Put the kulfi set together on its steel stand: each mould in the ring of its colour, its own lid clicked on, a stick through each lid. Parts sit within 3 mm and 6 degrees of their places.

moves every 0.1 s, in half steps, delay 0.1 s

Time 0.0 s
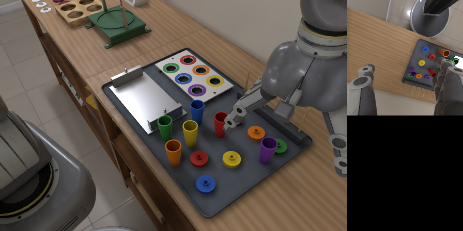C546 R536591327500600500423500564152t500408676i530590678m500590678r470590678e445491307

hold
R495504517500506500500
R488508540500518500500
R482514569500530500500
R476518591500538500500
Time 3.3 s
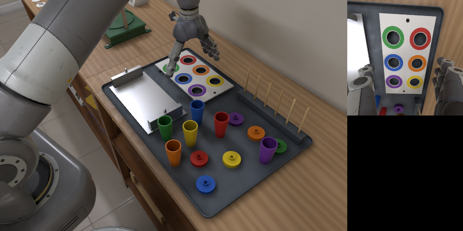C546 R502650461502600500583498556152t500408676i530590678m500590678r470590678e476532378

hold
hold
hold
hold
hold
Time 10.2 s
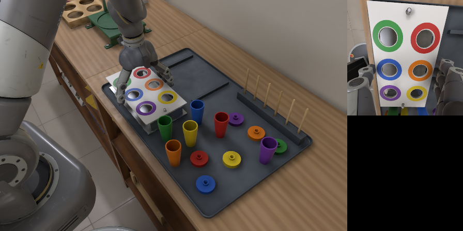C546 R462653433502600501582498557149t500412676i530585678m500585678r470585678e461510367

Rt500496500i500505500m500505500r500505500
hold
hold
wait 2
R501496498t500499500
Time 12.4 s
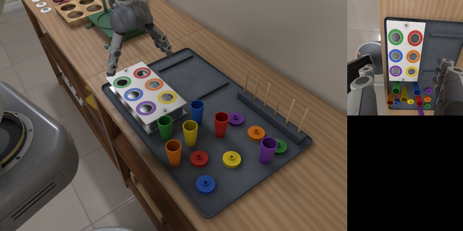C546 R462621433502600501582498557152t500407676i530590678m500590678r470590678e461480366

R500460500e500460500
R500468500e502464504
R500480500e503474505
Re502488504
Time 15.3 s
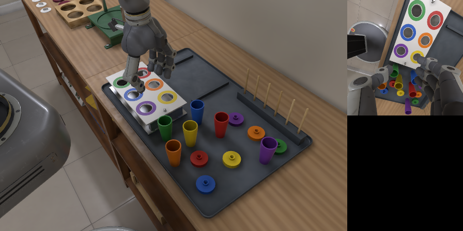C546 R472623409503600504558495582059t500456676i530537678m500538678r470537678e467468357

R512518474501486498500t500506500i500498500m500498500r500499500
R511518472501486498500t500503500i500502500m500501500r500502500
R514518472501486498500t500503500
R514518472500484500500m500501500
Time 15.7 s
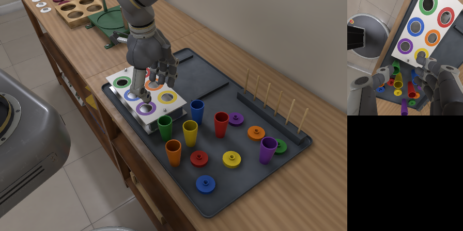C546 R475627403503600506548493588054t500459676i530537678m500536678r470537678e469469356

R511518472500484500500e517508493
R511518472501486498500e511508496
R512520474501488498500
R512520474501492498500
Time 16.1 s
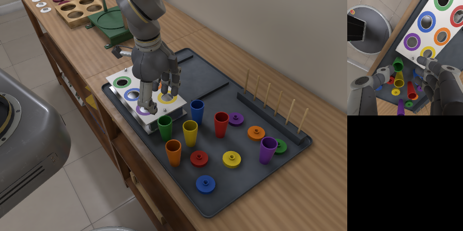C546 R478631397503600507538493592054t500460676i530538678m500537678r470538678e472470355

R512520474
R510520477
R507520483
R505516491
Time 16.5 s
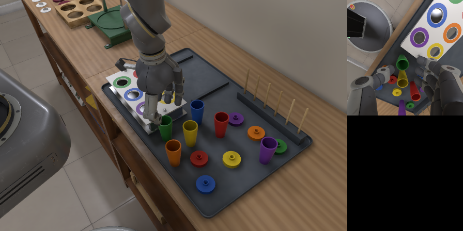C546 R480636391503600507535492593054t500460676i530538678m500537678r470538678e473472357

R501512498
hold
R500502500
hold
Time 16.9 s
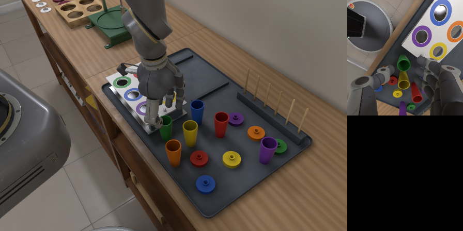C546 R480638391503600507535492593054t500460676i530538678m500537678r470538678e472474361

hold
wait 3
R499524502
R499544502
R497542503
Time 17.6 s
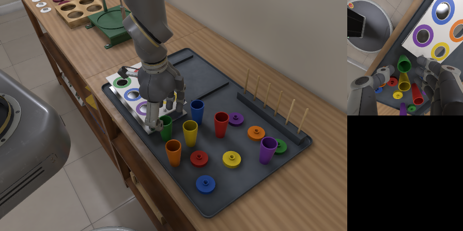C546 R480642390503600507535492593054t500460676i530538678m500537678r470538678e471475364

R499528502
R501514498
hold
hold
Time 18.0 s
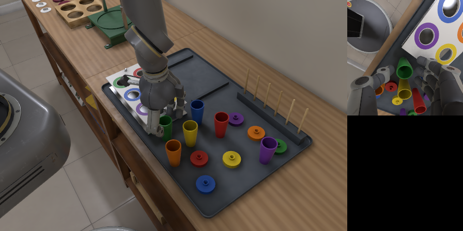C546 R480647391503600507535492593054t500460676i530538678m500537678r470538678e466481377

hold
Rt500504500i500496500m500496500r500496500
Rt500511500i500489500m500489500r500489500
Rt500503500i500498500m500498500r500498500
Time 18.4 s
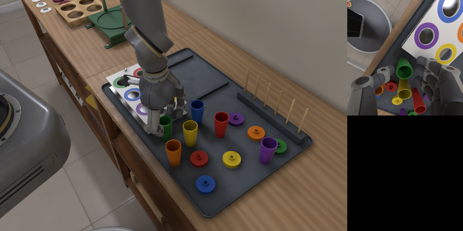C546 R480647391503600507535492593051t500461676i530536678m500536678r470536678e466481377

Rt500502500i500498500m500498500r500498500
Rt500502500i500499500m500499500r500499500
Rt500505499i500496499m500496499r500496499
Rt500509498i500494499m500494499r500494499
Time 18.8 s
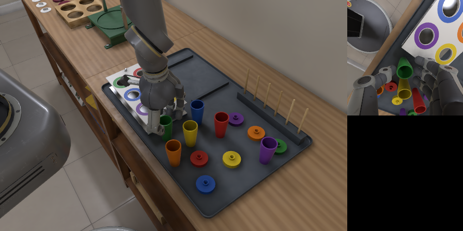C546 R480647391503600507535492593042t500466676i530532678m500531678r470532678e466481377

Rt500501500i500499500m500499500r500499500
Rt500502499i500499500m500498499r500499500
Rt500505499i500499500m500495499r500499500
Rt500508498i500497499m500494498r500497499
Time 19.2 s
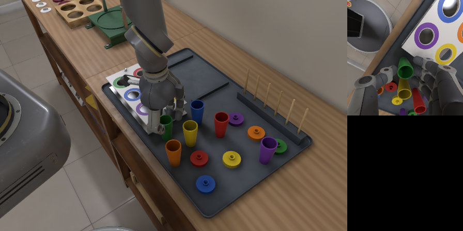C546 R480647391503600507535492593039t500468675i530529678m500531678r470529678e466481377

R498492499
R498482499t500508498i500496499m500492498r500497499
R497468503
R496454507m500491498r500498500
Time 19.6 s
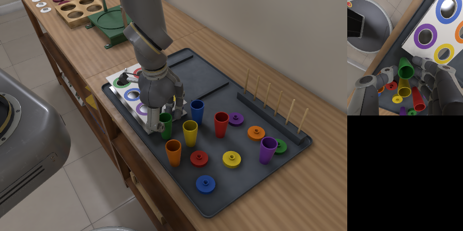C546 R480645391503600507535492593037t500471675i530526677m500531678r470526677e466479374

R496448507m500490498e530466417
R483448522e506470444
R459452549i500499500r500499500e486476474
R444464573
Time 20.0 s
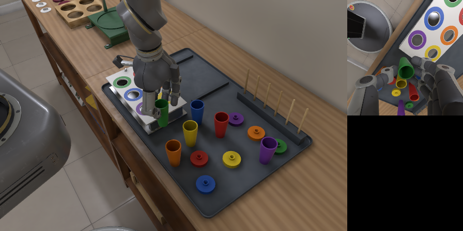C546 R477633395503600507535492593037t500471675i530524677m500531678r470524677e471471359

R437482583502500501500
R436492585
R436496585
R433496588503500500500
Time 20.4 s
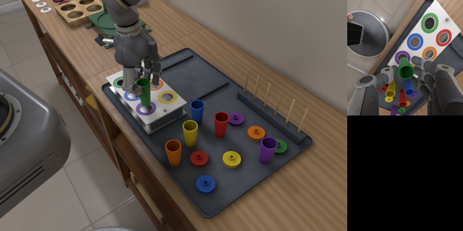C546 R463629414503600508535492593037t500471675i530524677m500531678r470524677e464470364

R435496586
R436496585503498500500
R436498585e473522546
R445504572503500500500e477526544
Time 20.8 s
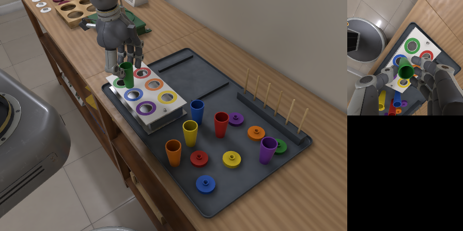C546 R449628433503600509535491593037t500471675i530524677m500531678r470524677e458474376

R464516551e483526538
R481518528e490520526
Re496510510
R500500500
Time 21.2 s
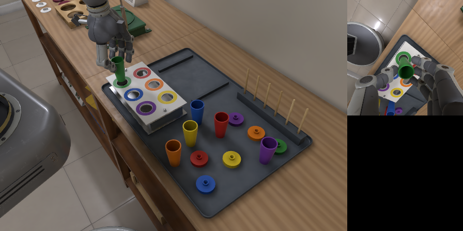C546 R442631443503599509535490593037t500471675i530524677m500531678r470524677e454480384

hold
hold
hold
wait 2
R500522500500500497500
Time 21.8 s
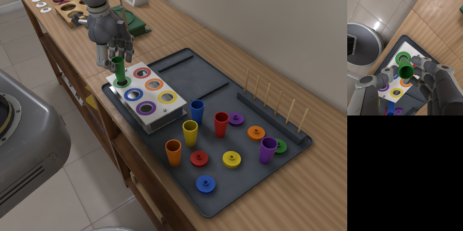C546 R442631443503599510535490593037t500471675i530524677m500531678r470524677e454480384

R499544502
R496554502
R500552500
R501542498
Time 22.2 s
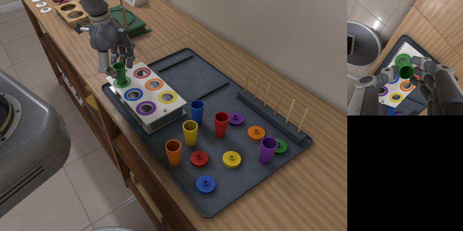C546 R441639443505599510535489593037t500471675i530524677m500531678r470524677e452484390

R501526498
R500512500
hold
hold
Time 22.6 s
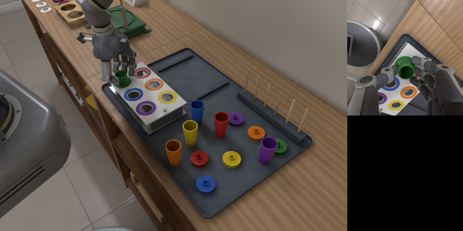C546 R442646443505599510535489593037t500471675i530524677m500531678r470524677e450488394

hold
Rt500505499m500492498
Rt500502500m500497500
Rt500499500i500501500m500501500r500501500
Rt500498500i500502500m500502500r500502500
Rt500497500i500504500m500503500r500504500
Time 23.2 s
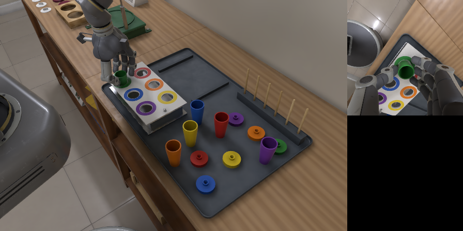C546 R442646443505599510535489593038t500470675i530524677m500532678r470524677e450488394

Rt500496500i500505500m500504500r500505500
Rt500494500i500508501m500504500r500508501
Ri500507501m500502500r500507501
Ri500506501m500499500
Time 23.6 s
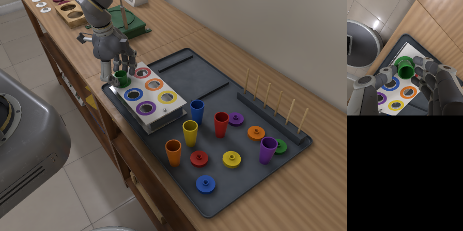C546 R442646443505599510535489593046t500466675i530529677m500536678r470529677e450488394

Rr500503501
hold
hold
R500476500t500497501i500503501m500503500r500503500
R504456495
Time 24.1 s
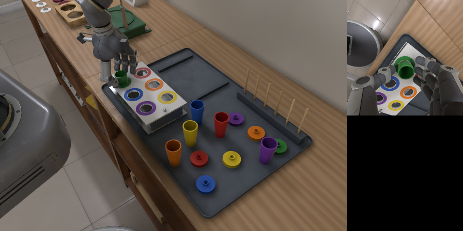C546 R442646443505599510535489593049t500463675i530534678m500535678r470534678e450488394

R534456477t500497500i500503500e530468460
R567470457500502500500m500501500e547472453
R585484449499506502500e551480451
R589494445499506502500e552488453
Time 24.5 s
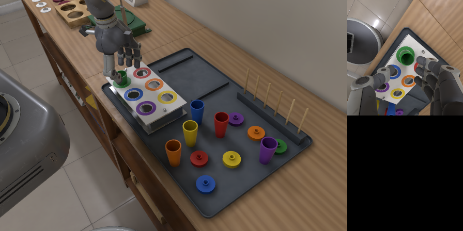C546 R449637438505599510535489593054t500460676i530537678m500538678r470537678e456481385

R586496445499506502500e552492453
R586498445497506500500e552494453
R587498443497506500500e552498450
R589498445499506502500e552498447
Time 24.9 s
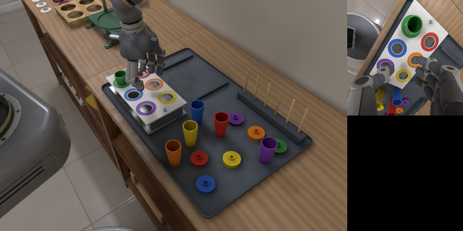C546 R468636426505600509540490591054t500460676i530537678m500538678r470537678e467479374

R587498446500508500500e550500446
R587498446498508499500e547502443
R586498445497506500500e546506442
R587498446499506502500
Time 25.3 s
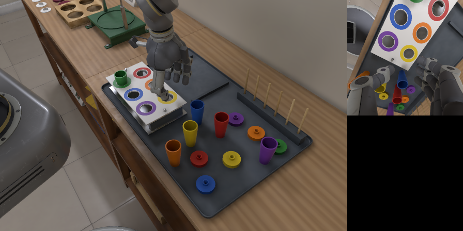C546 R487636413505600508545491589055t500460676i530538678m500538678r470537678e478479362

R586498445499506502500
R586498445500506500500
R584500446500506500500
R582504449500506500500
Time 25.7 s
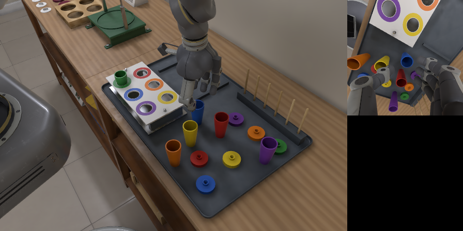C546 R507635401504600507549492587055t500460676i530538678m500538678r470537678e487481348

R563514462
R538518478
R516514490498500499500
hold
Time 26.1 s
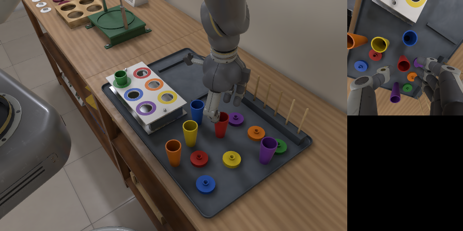C546 R520638392504600507551492586055t500460676i530538678m500538678r470537678e494486339

hold
hold
hold
hold
hold
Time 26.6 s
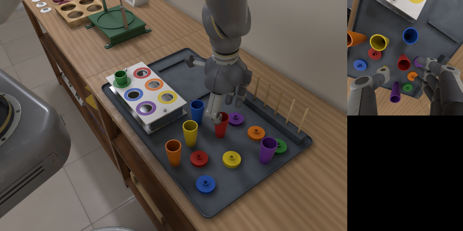C546 R521638392504600506551492586055t500460676i530538678m500538678r470537678e494486340

R499522502
R499542502
R499544502
R500530500
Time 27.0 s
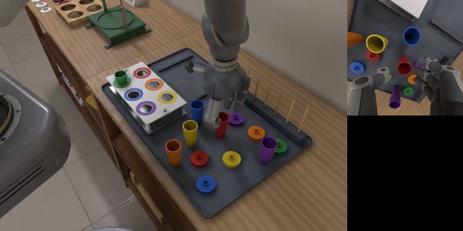C546 R521644392504600506551493586055t500460676i530538678m500538678r470537678e495489342

R498514499
Re504506495
R500500500
hold
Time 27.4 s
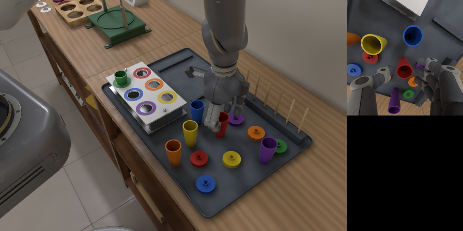C546 R521647392504600506551492586055t500460676i530538678m500538678r470537678e497492344

Rt500504500i500496500m500495500r500495500
Rt500511500i500489500m500489500r500489500
Rt500503500i500499500m500498500r500498500
Rt500502500i500498500m500497500r500497500
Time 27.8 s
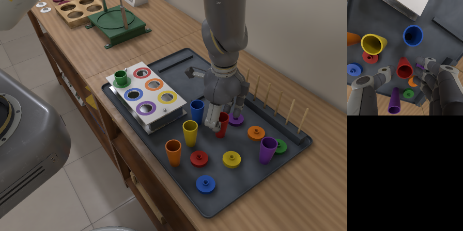C546 R521647392504600506551492586043t500465676i530532678m500532678r470531678e497492343

Rt500505500i500495500m500496500r500496500
Rt500505500i500495500
Ri500495500
Rt500501500i500500499r500499500
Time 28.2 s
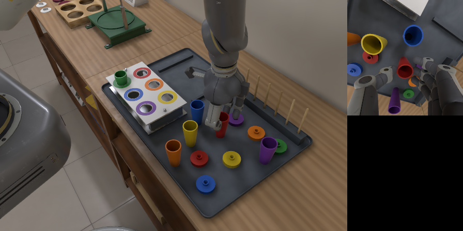C546 R521647392504600506551492586038t500468676i530528678m500529679r470527678e497492343

Rt500504498i500499499m500496498r500499499
Rt500508498i500497499m500494498r500497499
hold
R500492500t500508498i500496499m500493498r500496499
R499480502t500508498i500497500m500491498
R496452505
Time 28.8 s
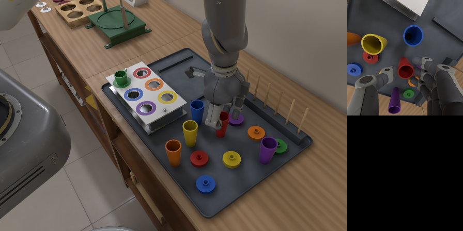C546 R521647392504600506551492586036t500471675i530525677m500530678r470524677e497492343

R491428508m500490498r500498500
R477418520i500499500
R464422535
R449440551
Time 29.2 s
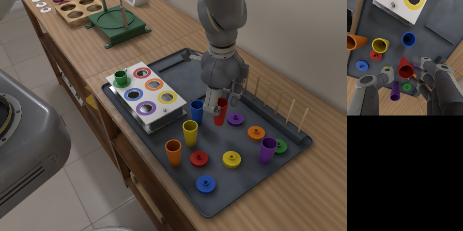C546 R518633394505600507551492586036t500471675i530523677m500530679r470522677e491482339

R437462562
R432482568
R430496571e479498548
R428504570503500500500t500506499
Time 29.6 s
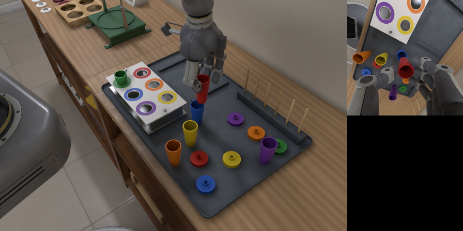C546 R505623407505600506551492586036t500471675i530523677m500530679r470521677e482475346

R429508568
R428508570
R427508571m500491498
R431506570t500505499i500501500m500492498r500501500
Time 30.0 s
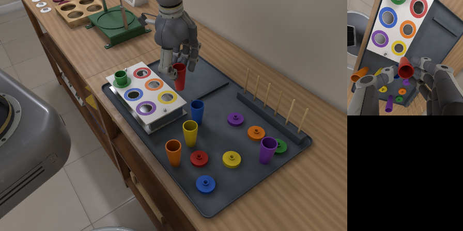C546 R489624423505600507551491586036t500471676i530523677m500530679r470521677e477477359

R429506568503500500500t500503499e474514554
R428508570i500502501m500493499r500502501e472516553
R429508568t500502500e468520555
R429510568t500504499m500492498e467522553
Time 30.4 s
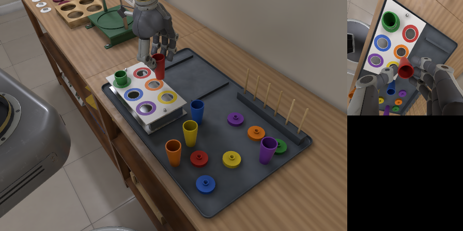C546 R474626439505600508551490585036t500470676i530524677m500530679r470522677e471480372

R435512565e468524552
R451518547t500504499m500494499e476524543
R469522529t500503499r500501500e485520529
R488516511e495512514
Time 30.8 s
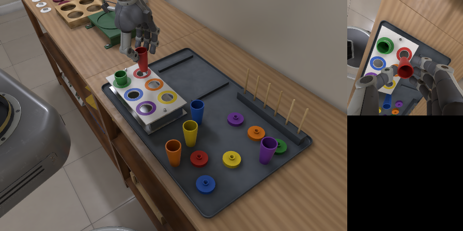C546 R460629453505600508551491586036t500470676i530525678m500529679r470523678e464485383

Rt500502500i500501500m500495499e500502503
R500498500r500501500
hold
R500500500t500503499
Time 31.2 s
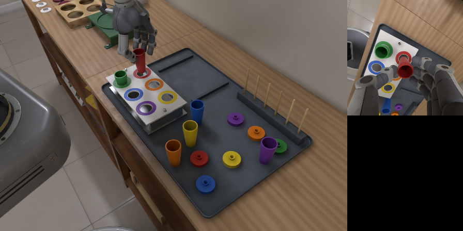C546 R458631454505600508551490585037t500469676i530525678m500529679r470524678e463487385

R501500498501500498500
hold
hold
Rt500504499i500499500m500494498r500499500
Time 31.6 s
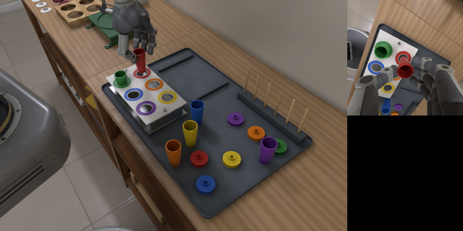C546 R458631454506599509551489585037t500469676i530526678m500529679r470524678e463486385

Rt500505498m500493498
R500504500
R499520502496500502500
R500540503495500503500t500506499i500499500r500499500
R502552504t500507498i500498499m500492498r500498499
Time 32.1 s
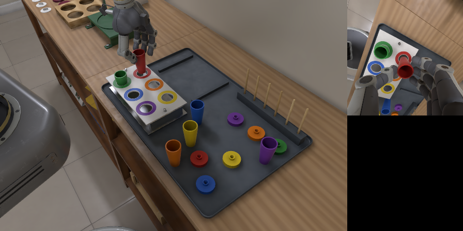C546 R458633454505600508551491586036t500470676i530525678m500529679r470524678e463488386

R502552501t500508498m500491498
R501538498m500492498
R498524499t500506499e505518507
Rm500491498
